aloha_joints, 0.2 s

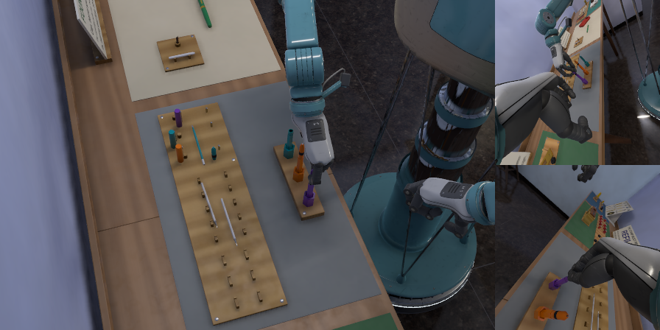R joints 19 33 -41 99 43 -55 -12, 412 -140 127, -1 0 -100, 67 75 -1, 0, tips 16 39 124, 20 44 123, 4 55 125. L joints 79 37 -108 91 -69 37 126, 421 99 206, 0 0 -100, 0 100 0, 29, tips 16 -17 107, 16 -77 108, 6 -44 75. Torso joints 496. Base. Camera 1018 160 1097, -45 -35 -82, -62 79 0
[1.375, 0.645, -1.881, 1.580, -1.207, 0.645, 2.203, 0.30, 0.016, -0.017, 0.107, 0.016, -0.077, 0.108, 0.006, -0.044, 0.075, 0.324, 0.574, -0.710, 1.727, 0.749, -0.954, -0.203, 0.00, 0.016, 0.039, 0.124, 0.020, 0.044, 0.123, 0.004, 0.055, 0.125, 0.496, 0.000, 0.000, 0.000]

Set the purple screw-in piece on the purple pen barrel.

[1.375, 0.646, -1.880, 1.580, -1.207, 0.646, 2.203, 0.30, 0.015, -0.016, 0.107, 0.016, -0.077, 0.108, 0.006, -0.044, 0.074, 0.148, 0.396, -0.577, 1.836, 0.185, -1.097, 0.354, 0.00, 0.014, 0.047, 0.122, 0.020, 0.044, 0.123, 0.005, 0.048, 0.122, 0.495, 0.000, 0.000, 0.000]
